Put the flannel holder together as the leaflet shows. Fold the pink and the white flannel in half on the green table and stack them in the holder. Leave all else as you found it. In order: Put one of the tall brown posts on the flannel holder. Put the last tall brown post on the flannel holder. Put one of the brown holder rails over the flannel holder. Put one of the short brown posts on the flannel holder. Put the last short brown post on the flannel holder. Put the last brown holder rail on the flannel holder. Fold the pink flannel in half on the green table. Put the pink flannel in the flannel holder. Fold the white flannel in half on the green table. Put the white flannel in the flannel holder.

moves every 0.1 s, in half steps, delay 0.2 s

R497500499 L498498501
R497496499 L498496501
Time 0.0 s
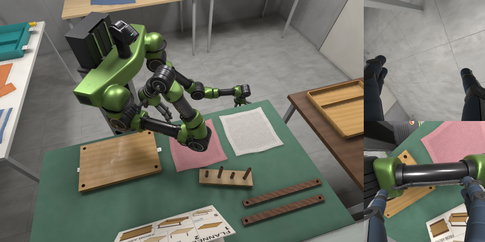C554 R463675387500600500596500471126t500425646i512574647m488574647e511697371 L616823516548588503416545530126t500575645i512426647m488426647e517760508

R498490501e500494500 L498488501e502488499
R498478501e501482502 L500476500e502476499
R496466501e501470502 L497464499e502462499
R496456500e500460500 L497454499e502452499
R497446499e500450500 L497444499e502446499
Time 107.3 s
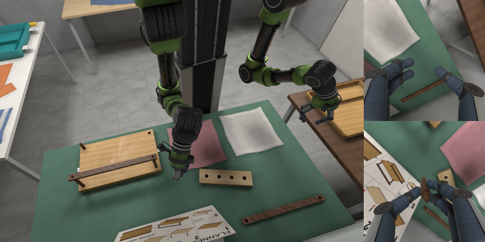C554 R492678325501600500540499592004t500487644i512512647m488504645e481669410 L630677376500600500590500457036t500527645i512474647m488474646e582669448

Ri500489495m500500501
hold
hold
hold
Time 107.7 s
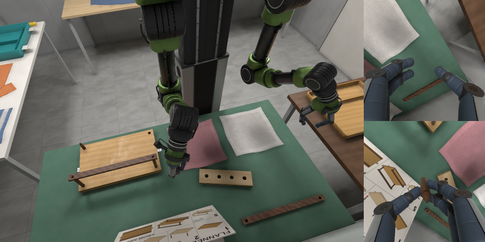C554 R490678326501600500542499591004t500487644i512512646m488504645e481669412 L629677374500600500589500455036t500527645i512474647m488474646e583669447

hold
R480500499499514498500
R456502497498528494500
R426506498495546493500
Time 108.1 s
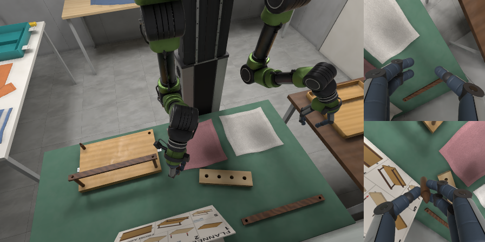C554 R490678326501600500542499591004t500487644i512511646m488504646e481669412 L629677374500600500589500455036t500527645i512474647m488474646e583669447

R408508499495558491500
R393510506495568491500
R387512513495572491500
R387514523493572492500
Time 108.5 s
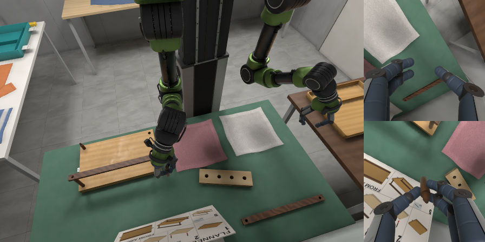C554 R477679325505600497566499575004t500487644i512511646m488504646e482669413 L629677374500600500589500455036t500527645i512474647m488474646e583669447

R386516532493572494500
R388518544493572494500
R389518552494574496500
R396520563495574498500
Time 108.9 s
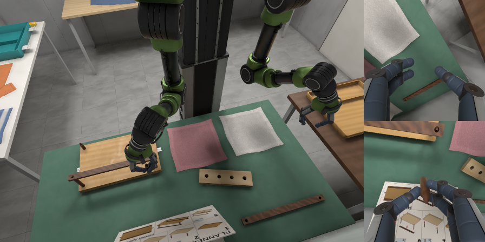C554 R458681329508599490591496540004t500487644i512511646m488504646e486669414 L629677374500600500589500455036t500527645i512474647m488474646e583669447

R399520572495574498500
R407524582495574498500
R413526593496574500500m500499499
R428532610500572500500
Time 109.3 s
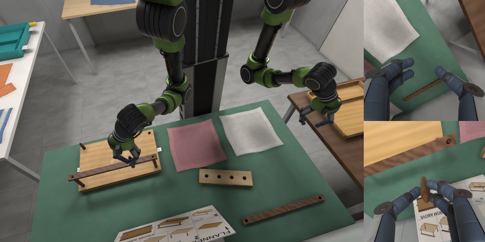C554 R439685340505598483600494497004t500487644i512511646m488504646e491668415 L629677374500600500589500455036t500527645i512474647m488474646e583669447

R444538630504572499500
R469546644509572495500
R491550651511570494500
R515550653512568491500
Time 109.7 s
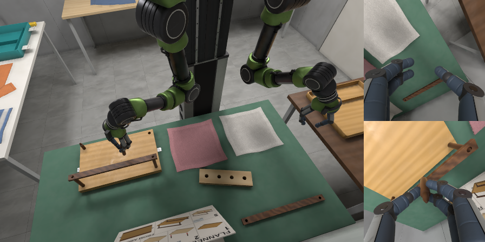C554 R427691359499598482589492455004t500487644i512511646m488504646e499667417 L629677374500600500589500455036t500527645i512474647m488474646e583669447

R535550649514568491500
R556550643515568488500
R570552634515566488500
R572558612512564491500
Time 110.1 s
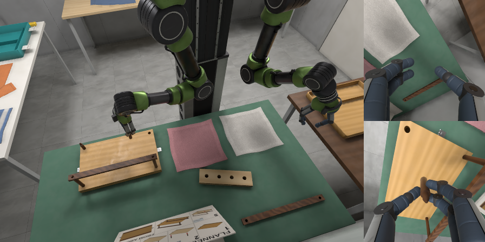C554 R430700385498599488562492422004t500487644i512511646m488504646e514663419 L629677374500600500589500455036t500527645i512474647m488474646e583669447

R567564586509556495500
R545564551507538497500
R523560526
R505540509
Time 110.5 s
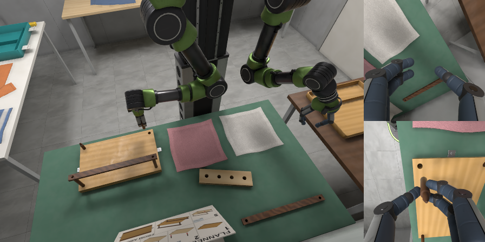C554 R442710404500600494530494405004t500487644i512511646m488504646e529657415 L629677374500600500589500455036t500527645i512474647m488474646e583669447

hold
R498506501
hold
hold
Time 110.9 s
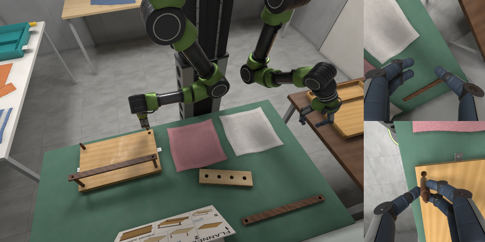C554 R444716405500600496525496403004t500487644i512511646m488504646e531656414 L629677374500600500589500455036t500527645i512474647m488474646e583669447

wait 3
R498500501
hold
hold
R503516501497500499500
R504530500
R504534500
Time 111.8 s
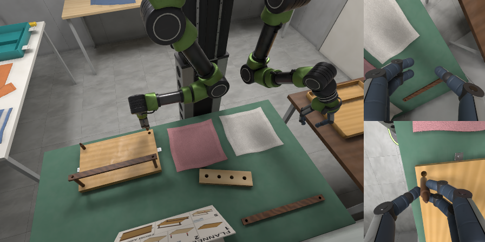C554 R444717405500600496525496403004t500487644i512511646m488504646e531656414 L629677374500600500589500455036t500527645i512474647m488474646e583669447

R503528501
R501524502
R500524500
R500526500
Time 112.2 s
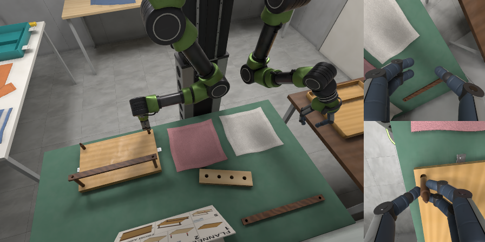C554 R445722405501600495525495403004t500487644i512511646m488504646e531656414 L629677374500600500589500455036t500527645i512474647m488474646e583669447

R498526501
R498528501
R498528501
R500520500
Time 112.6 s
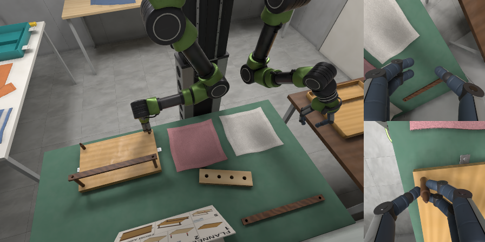C554 R445726405501600495525495403004t500487644i512511646m488504646e530656414 L629677374500600500589500455036t500527645i512474647m488474646e583669447

R498510501
hold
hold
Rt500504499i500492497m500501500
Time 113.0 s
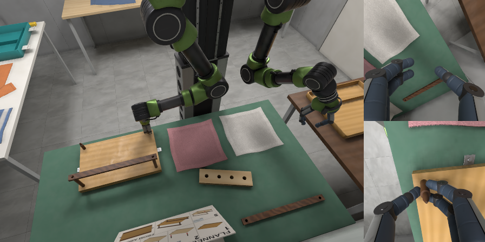C554 R445730405501600495525495403004t500487644i512511646m488504646e530656414 L629677374500600500589500455036t500527645i512474647m488474646e583669447

Rt500501500i500497499m500501500
Rt500499500i500501500
Rt500498500i500502500m500502500
Rt500497500i500503500m500504500
Rt500496500i500504500m500505500
Rt500487500i500513500m500520501
